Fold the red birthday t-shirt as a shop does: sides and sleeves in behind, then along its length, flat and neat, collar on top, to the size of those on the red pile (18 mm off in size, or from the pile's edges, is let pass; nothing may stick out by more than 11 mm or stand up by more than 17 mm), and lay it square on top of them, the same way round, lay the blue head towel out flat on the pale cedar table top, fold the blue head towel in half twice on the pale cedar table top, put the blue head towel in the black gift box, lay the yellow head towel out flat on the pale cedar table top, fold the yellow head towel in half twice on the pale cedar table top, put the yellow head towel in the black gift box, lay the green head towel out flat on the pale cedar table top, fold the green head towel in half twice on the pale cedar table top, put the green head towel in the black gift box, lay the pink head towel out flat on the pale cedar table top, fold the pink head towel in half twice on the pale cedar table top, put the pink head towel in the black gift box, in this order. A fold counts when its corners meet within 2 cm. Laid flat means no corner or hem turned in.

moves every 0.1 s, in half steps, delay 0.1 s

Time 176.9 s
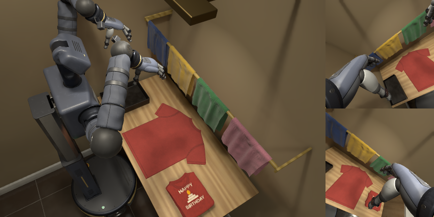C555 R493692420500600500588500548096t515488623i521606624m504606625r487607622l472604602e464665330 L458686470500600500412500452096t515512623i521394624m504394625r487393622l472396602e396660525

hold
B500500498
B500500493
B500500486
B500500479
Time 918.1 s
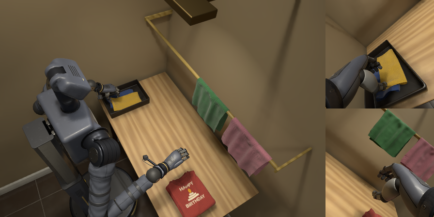C555 R537812389549577542559436549045t515517624i521577625m504577626r487577622l472580610e439800306 L430839514511599506412513454043t515482624i521424626m503424625r488424622l472422609e335800462

L529466514497500505500
L539468516496500505500m501499500r500499500l500499500
L548474520496500505500
L552480522497500505500
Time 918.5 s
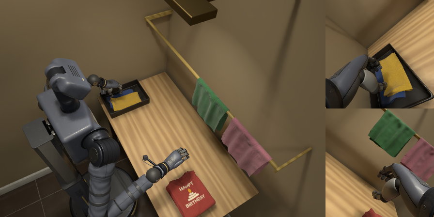C555 R537812389549577542559436549045t515517624i521577625m504577626r487577622l472580610e439800306 L437832517508600504412508453044t515483624i521424626m504423625r488423622l472421609e343802471

L551484524497500505500
L549488523497500505500
L548492520497500507500
L548496520497500507500
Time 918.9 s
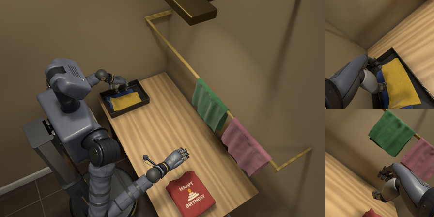C555 R537812389549577541559436549045t515517624i521577625m504577626r487577622l472580610e439800306 L447829522503600502412503453045t515483624i521423626m504423625r488422622l472420609e356804481

L549496523497500505500
L547496522497500505500
L544496520498500504500
L536498517496500503500
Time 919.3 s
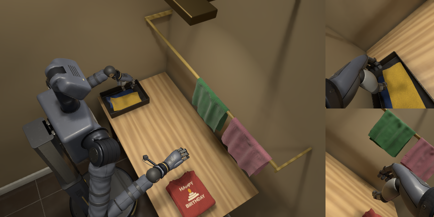C555 R537812389549577541559436549045t515517624i521577625m504577626r487577622l472580610e439800306 L457829527498600499412498453045t515483624i521423626m504423625r488422622l472420609e368804488

L528500511
L519500507499500502500
L509500504
hold
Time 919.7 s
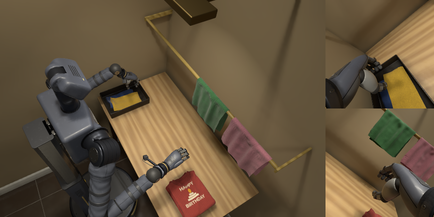C555 R537812389549577542559436549045t515517624i521577625m504577626r487577622l472580610e439800306 L463829529496600498412496453045t515483624i521423626m504423625r488422622l472420609e373804490

hold
hold
B500500496
B500500483
B500500465
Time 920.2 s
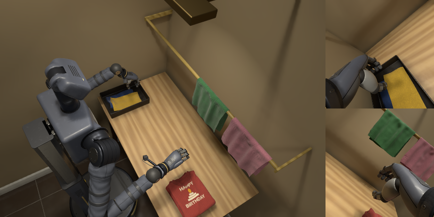C555 R537812386550577541560436548045t515517624i521577625m504577626r487577622l472580610e437800305 L465829529496600498411496455045t515483624i521423626m504423625r488422622l472420609e375804491

R500500496 L504498497 B500500449
B500500439
L504500497 B500500434
L501500498 B500500434
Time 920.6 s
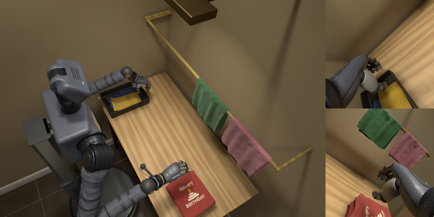C555 R534812363556577532567436537045t515517624i521577625m504577626r487577622l472580610e422799300 L488829515496600499405496471045t515483624i521423626m504423625r488422622l472420609e393804494

B500500441
B500500453
L499500502 B499500469
R501500503 L498500504 B499500487
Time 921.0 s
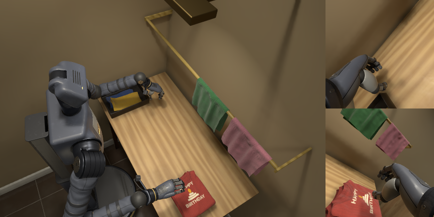C555 R529812344560577523572436527045t515517624i521577625m504577626r487577622l472580610e409799298 L505829502496600499401496485045t515483624i521423626m504423625r488422622l472420609e408804494

L496500505
hold
hold
hold
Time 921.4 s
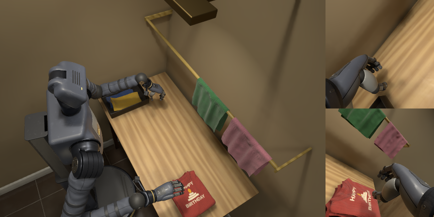C555 R529812344560577523572436527045t515517624i521577625m504577626r487577622l472580610e409799298 L505829502496600499401496485045t515483624i521423626m504423625r488422622l472420609e408804494

R500500500
hold
L500500500
hold
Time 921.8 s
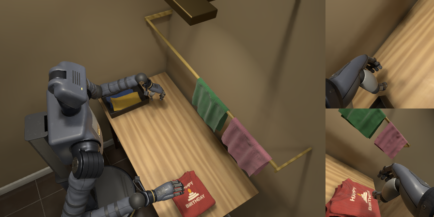C555 R529812344560577523572436527045t515517624i521577625m504577626r487577622l472580610e409800299 L505829502496600499401496485045t515483624i521423626m504423625r488422622l472420609e407804494

hold
R503498504502498496500 L503496495500500496500
R507494508503498495500 L503490488502500490500
R511492514504496491500 L504484482503500484500
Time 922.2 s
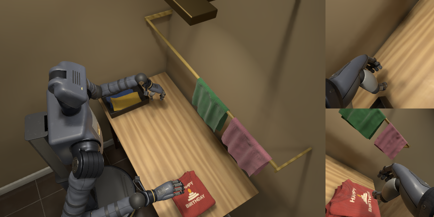C555 R530812345561575524570434527045t515517624i521577625m504577626r487577622l472580610e409800298 L506828501499600500401499485045t515483624i521423626m504423625r488422622l472420609e407804493

R514490518506496487500 L507480477504498478500
R518488524508494484500 L510474469505498471500
R520484527507492479500 L512472464504500469500
R522482528508492477500 L512470464504500467500
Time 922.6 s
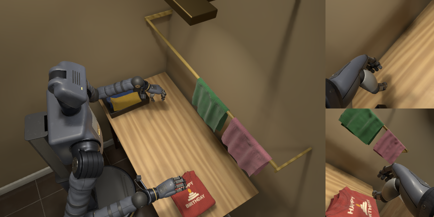C555 R534809351569566531561425526045t515517624i521577625m504577626r487577622l472580610e414800297 L509822495519598503403519484045t515483624i521423626m504423625r488422622l472420609e401807488

R520482529510492478500 L512472464505498465500
R520484529509492480500 L512472464507498466500
R520484529509492480500m500501500r500501500 L511472463506498468500
R519482531509492480500 L512472464504500467500
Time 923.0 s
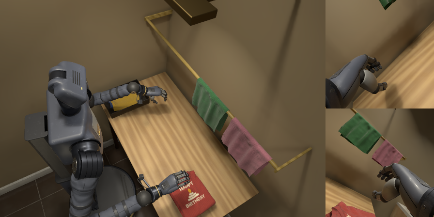C555 R538804357576552539547415524045t515517624i521577625m504577626r487577622l472580610e421801295 L512816487543590508411543485045t515483624i521423626m504423625r488422622l472420609e395811478

R517484530509494480500 L513472462505500465500
R516482532511494481500 L513472462507498466500
R516482532511494481500 L511474461507498466500
R517482530511494481500 L513474462507498466500e485508447
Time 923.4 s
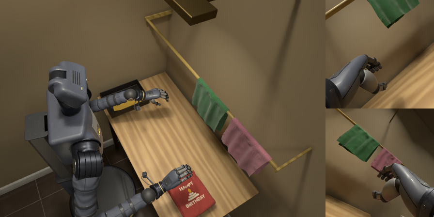C555 R542800364580538546533407519045t515517624i521577625m504577626r487578622l472580610e428803296 L516809479564576512425565487045t515483624i521423626m504423625r488422622l472420609e392815466

R516482532509494480500i500501500 L513474462507500466500e488506455
R513482533509494480500 L513474462507500466500e494506446
R513482533511492481500 L513476462506500468500
R514482531511492481500 L513476462506498468500
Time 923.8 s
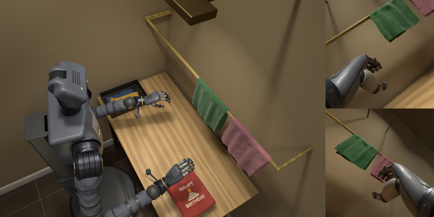C555 R545796370582524551520403513046t515517624i522577625m504577626r487578622l472580610e434804298 L519803472579560516441580490045t515483624i521423626m504423625r488422622l472420609e390816457

R516484532509494480500 L513478462507498466500
R516484532509494480500 L515478463507500466500
R515484534511494481500t500499500l500501500 L516478466507500466500t500501500i500499500
R515486534510494483500 L515480467507500466500
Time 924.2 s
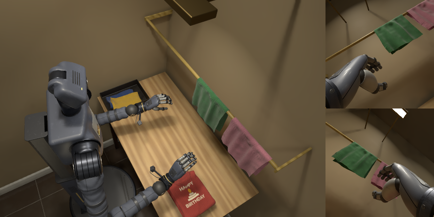C555 R548791378582505557503400505046t515516624i522577625m504577626r487578622l472580610e445807303 L523797463592535519466594495045t515483624i521423626m504423625r488422622l472420609e393816441

R515488534510494483500 L516482466507500466500e526500472
R516488532513494482500 L518482466507500466500e529502489
R516490532513494482500 L519482469507498466500e535502501
R518490533513496482500 L521484470509498467500e539502507
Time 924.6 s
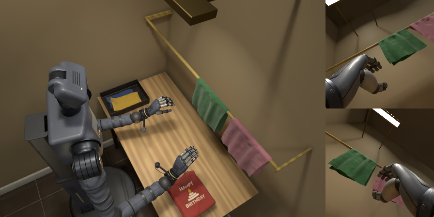C555 R552788385579489560489401496047t515516624i522577625m504577626r487578622l472580610e454809311 L527792456597509521490600500046t515484624i521423625m504423625r488422622l472420609e400816437

R518490533513496482500r500501500 L521486470509500467500e544502514
R518490533513494482500 L521486470507500466500e550500521
R518492533512494484500 L521486470508500468500t500501500m500499500r500499500l500499500e554498525
R518492533512496484500 L522488471508500468500e561496526
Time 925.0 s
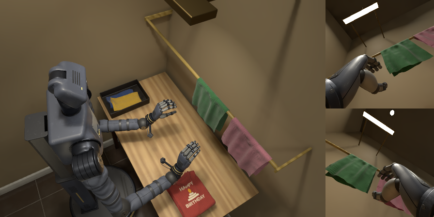C555 R555786392574473561476404486047t515516624i522577625m504577626r487578622l472580610e464809322 L531788450596484522515599507046t515484624i521423625m504423625r488422622l472420609e410816441

R517492534512496484500 L522488473508500468500e567494527
R515492529512494484500 L520490476507500470500e564492528
R513494524510496487500 L518492480506500474500e559488525
R509496518507498490500 L514494484504500482500e546488519
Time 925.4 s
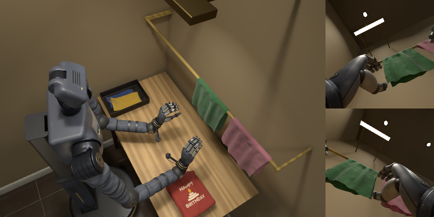C555 R558784398569460561467408477047t515516624i522577625m504577626r487579622l472580610e471808330 L535786445591464521534593511047t515484624i521423625m504422626r488422622l472420609e420815445

R505496513503498493500 L508494488503500488500e532490513
R501498507502498496500 L503496495
hold
hold
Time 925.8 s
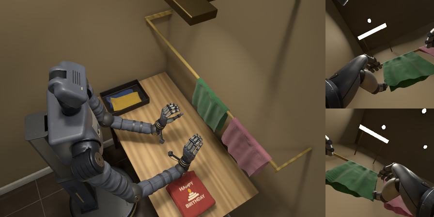C555 R559783400566456560463411474047t515516624i522577625m504577626r487579622l472580610e475806336 L536784443588457520541590513047t515484624i521423625m504422626r488422622l472420609e428813448

hold
R504500500 L505500503
R508498502 L510498502501500498500e514496513
R511496505 L517494506e520494518
R515496507 L523492508e522492519
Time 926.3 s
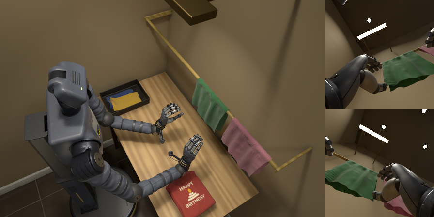C555 R560783401566456560463411474047t515516624i522577625m504577626r487579622l472580610e476806337 L538784443588456520542590513047t515484624i521423625m504422626r488422622l472420609e430812450

R518496508 L526490510e527488522
R522494510r501499500 L530488512t500499500m500501500e533486524
R525494514 L532490513e535484525
R526496514 L533492513e535482525
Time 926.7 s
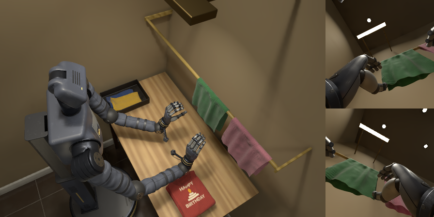C555 R564782403566456560463411474047t515516624i522577625m504577626r488578622l472580610e480803341 L544782446588456520542590513047t515484624i521423625m504422626r488422622l472420609e437809455

R529494514 L533492515
R529494514499502502500 L530492516
R526494514 L526494514
R523496513 L524496511
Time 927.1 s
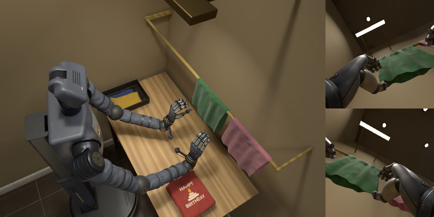C555 R570781406567456560464410475047t515516624i522577625m504577626r488578622l472580610e486800346 L550780449588456520542590513046t515484624i521423625m504423625r488422622l472420609e444806457

R517496510 L516496508
R513496506 L511498505e514490509
R505498503 L505500504
hold
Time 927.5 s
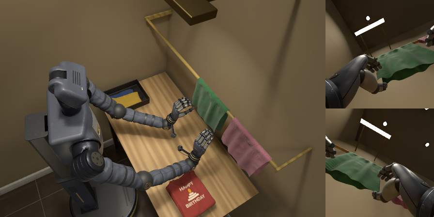C555 R574780407567456560464410475047t515516624i522577625m504577626r488578622l472580610e488797349 L554780451588456520542590513046t515484624i521423625m504423625r488422622l472420609e447803458

L500498500
hold
hold
L501498503
L504494506t500501500m500499500
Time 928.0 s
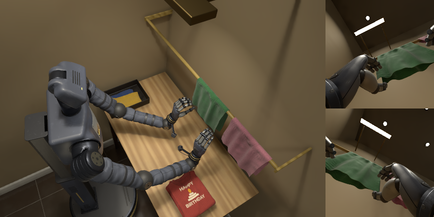C555 R574780408567456560464410475047t515516624i522577625m504577626r488578622l472580610e488797349 L554780451588457520541590513046t515484624i521423625m504423625r488422622l472420609e447803458

L505490509
L505486509i500499500
L505482509
L504480506
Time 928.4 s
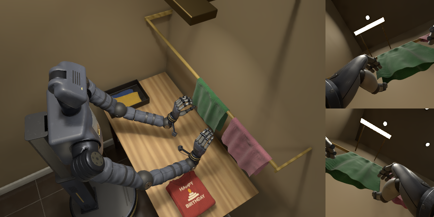C555 R574780408567456560464410475047t515516624i522577625m504577626r488578622l472580610e488797349 L555778452588457520542590513047t515484624i521422625m504422626r488422622l472420609e448803459

L501478503
L497476501
L497474501
L498472499
